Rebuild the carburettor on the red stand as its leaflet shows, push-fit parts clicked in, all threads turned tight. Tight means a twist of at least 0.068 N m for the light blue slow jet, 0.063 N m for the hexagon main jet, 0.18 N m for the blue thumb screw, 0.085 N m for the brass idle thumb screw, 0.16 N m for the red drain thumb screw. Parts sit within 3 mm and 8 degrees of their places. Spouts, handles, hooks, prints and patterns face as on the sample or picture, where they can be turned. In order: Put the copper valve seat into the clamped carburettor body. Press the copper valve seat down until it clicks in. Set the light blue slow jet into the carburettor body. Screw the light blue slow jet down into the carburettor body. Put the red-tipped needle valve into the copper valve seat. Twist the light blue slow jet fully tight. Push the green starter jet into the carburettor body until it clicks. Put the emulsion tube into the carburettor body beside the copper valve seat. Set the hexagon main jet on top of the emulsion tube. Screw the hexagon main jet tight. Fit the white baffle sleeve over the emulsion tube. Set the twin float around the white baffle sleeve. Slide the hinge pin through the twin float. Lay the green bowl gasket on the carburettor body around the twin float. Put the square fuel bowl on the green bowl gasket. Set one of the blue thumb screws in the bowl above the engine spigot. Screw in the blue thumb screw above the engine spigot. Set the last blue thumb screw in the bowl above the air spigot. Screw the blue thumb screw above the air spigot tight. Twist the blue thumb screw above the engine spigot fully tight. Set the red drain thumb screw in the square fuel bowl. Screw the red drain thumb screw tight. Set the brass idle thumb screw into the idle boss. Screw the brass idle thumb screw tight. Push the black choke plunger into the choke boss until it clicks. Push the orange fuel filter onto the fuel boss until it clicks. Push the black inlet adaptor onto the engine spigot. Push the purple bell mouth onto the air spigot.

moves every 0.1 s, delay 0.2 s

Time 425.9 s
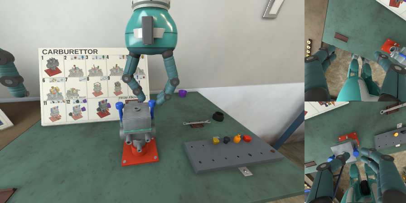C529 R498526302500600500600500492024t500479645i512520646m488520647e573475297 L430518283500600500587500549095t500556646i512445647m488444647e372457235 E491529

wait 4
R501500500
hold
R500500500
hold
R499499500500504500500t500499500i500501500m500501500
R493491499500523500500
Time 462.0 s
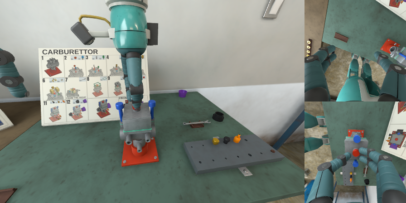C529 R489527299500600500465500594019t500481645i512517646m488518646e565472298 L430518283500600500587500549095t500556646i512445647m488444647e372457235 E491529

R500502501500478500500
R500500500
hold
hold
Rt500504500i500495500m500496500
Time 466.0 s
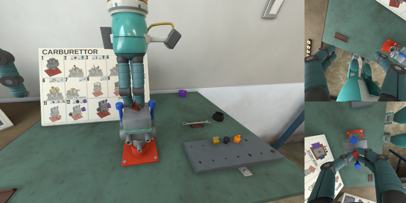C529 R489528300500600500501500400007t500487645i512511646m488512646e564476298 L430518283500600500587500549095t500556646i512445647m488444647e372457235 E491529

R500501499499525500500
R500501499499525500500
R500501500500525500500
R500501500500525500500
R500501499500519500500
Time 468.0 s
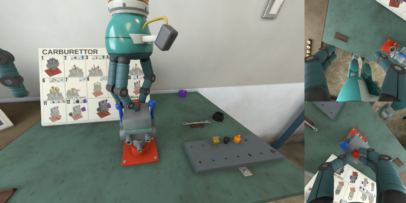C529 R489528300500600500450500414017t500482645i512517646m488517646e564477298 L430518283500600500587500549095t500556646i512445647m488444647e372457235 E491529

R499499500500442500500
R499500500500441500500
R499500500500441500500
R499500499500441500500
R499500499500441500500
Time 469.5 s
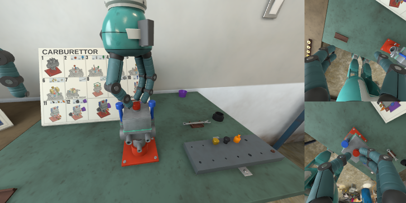C529 R489527299500600500540500592019t500482645i512518646m488518646e564473298 L430518283500600500587500549095t500556646i512445647m488444647e372457235 E491529

R501500500500441499500
R501502500500442500500
R501505501500441500500
R501505501500455500500
R500502500500478500500
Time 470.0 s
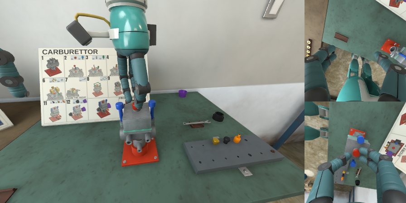C529 R489527299500600500445500584019t500482645i512518646m488518646e564472298 L430518283500600500587500549095t500556646i512445647m488444647e372457235 E491529

hold
R500500500
hold
Rt500504500i500495500m500496500
hold
Rt500504500m500496500
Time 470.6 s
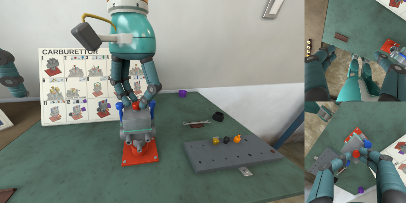C529 R490528300500600500416500554019t500482645i512518646m488518646e565472298 L430518283500600500587500549095t500556646i512445647m488444647e372457235 E491529

Rt500504500i500495500m500496500
Rt500504500i500495500m500495500
Rt500501500i500499500m500499500
Rt500508496i500494497m500494497
Rt500517492i500488494m500488494
Rt500522488i500483492m500483492
hold
R500500500500505500500t500518491m500485494
R500500500500515500500t500514494i500489496m500488496
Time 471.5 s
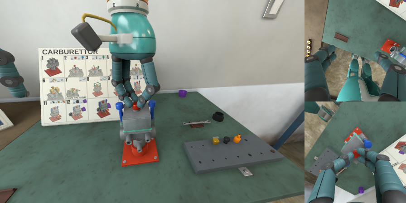C529 R490528299500600500416500555006t500488644i512511646m488512646e565472298 L430518283500600500587500549095t500556646i512445647m488444647e372457235 E491529

R500500500500523500500t500510496i500492497m500492497
R500500500500525500500t500506498i500495498m500495498
R500501500500525500500t500503499i500497499m500497499
R500501500500524500500
R500501500500524500500
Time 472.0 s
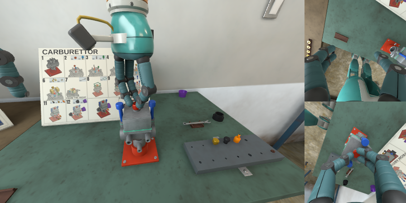C529 R489528299500600500435500576006t500488645i512511646m488512646e565473298 L430518283500600500587500549095t500556646i512445647m488444647e372457235 E491529

R500501500500525500500
R500501500500525500500
R500501500500524500500
R500501500500524500500
R500501500500525500500
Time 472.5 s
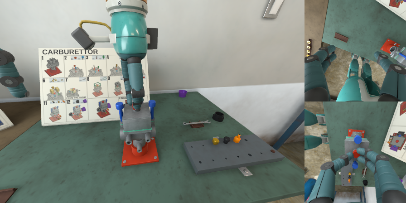C529 R489528299500600500476500597008t500487645i512512646m488513646e564473298 L430518283500600500587500549095t500556646i512445647m488444647e372457235 E491529

R500501500500525500500
R500501500500525500500
R500501500500525500500
R500501500500524500500
R500500500500524500500
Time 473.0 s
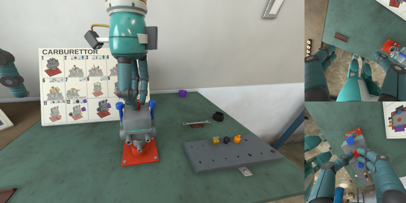C529 R489528299500600500522500598008t500487645i512512646m488513646e564473298 L430518283500600500587500549095t500556646i512445647m488444647e372457235 E491529

R500500500500525500500
R500501500500525500500
R500501500500524500500
R500501500500524500500
R500501500500525500500
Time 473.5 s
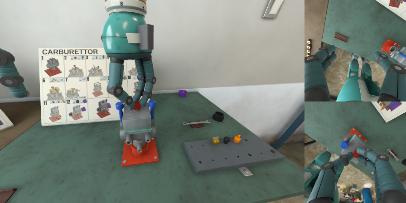C529 R489528300500600500564500577008t500487645i512512646m488513646e564474298 L430518283500600500587500549095t500556646i512445647m488444647e372457235 E491529

R500500500500525500500
R500500500500524500500
R500501500500524500500
R500501500500524500500
R500501500500525500500
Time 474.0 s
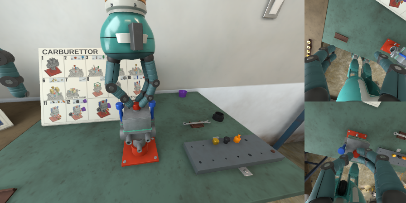C529 R489528300500600500591500541008t500487645i512512646m488513646e564474298 L430518283500600500587500549095t500556646i512445647m488444647e372457235 E491529

R500501500500525500500
R501501500500525500500
R501501500500525500500
R500501500500524500500
R500501500500524500500
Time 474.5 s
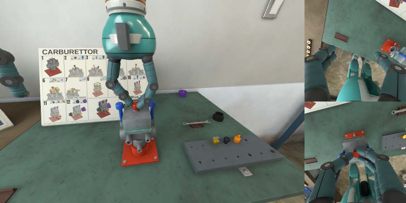C529 R489528300500600500600500496008t500487645i512511646m488513646e564475298 L430518283500600500587500549095t500556646i512445647m488444647e372457235 E491529

R500501499500525500500
R500501499500525500500
R500501500499524501500
R500501500499524501500
R500501499500524500500
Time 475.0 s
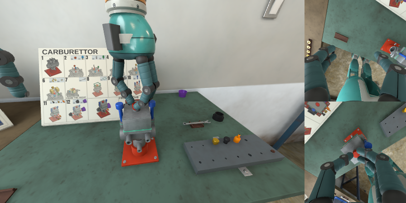C529 R489528300500600500587500451008t500487645i512511646m488512646e564475298 L430518283500600500587500549095t500556646i512445647m488444647e372457235 E491529

R500501499500524500500
R500501500500525500500
R500501500500525500500e500506500
R500501499500525500500
R500501499500524500500i500499499
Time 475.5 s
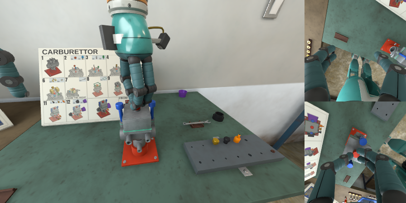C529 R489528300499600500557500418008t500487645i512511646m488513646e564476298 L430518283500600500587500549095t500556646i512445647m488444647e372457235 E491529

R500501500500521500500
R500501499499514500500
R500500499499510500500
R499500499500508500500t500505498i500501501
R500500500500497500500
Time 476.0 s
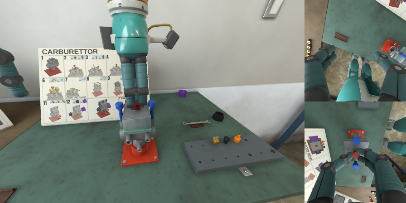C529 R489528300500600500521500402007t500487645i512509645m488513646e564478298 L430518283500600500587500549095t500556646i512445647m488444647e372457235 E491529

hold
hold
hold
hold
R499501499500506500500
R499502498500513500500
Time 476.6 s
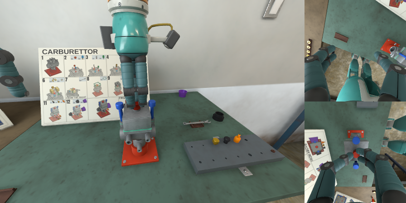C529 R489528301500600500520500402007t500487645i512510646m488513646e564478298 L430518283500600500587500549095t500556646i512445647m488444647e372457235 E491529

R499502498500516500500
R499501499500516500500
R499501499500516500500
R499501499500515501500i500502501m500494498
R499501499499510501500
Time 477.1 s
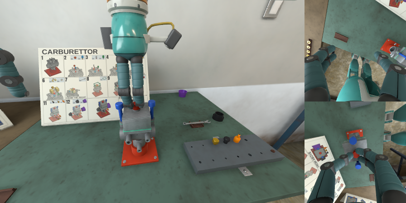C529 R489528300500600500500500400007t500487645i512509645m488513646e564478298 L430518283500600500587500549095t500556646i512445647m488444647e372457235 E491529

hold
R498502499500501500500
hold
R498501499500501500500
R499501499500507500500i500504502
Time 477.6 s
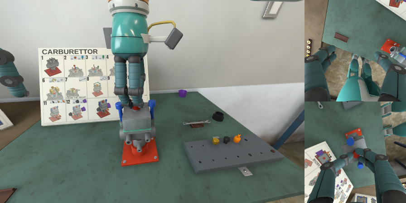C529 R489528300500600500485500401006t500487645i512508645m488513646e564478298 L430518283500600500587500549095t500556646i512445647m488444647e372457235 E491529

R499501499500514500500
R499501499500517501500
R499502499500516501500
R498502499500510500500
hold
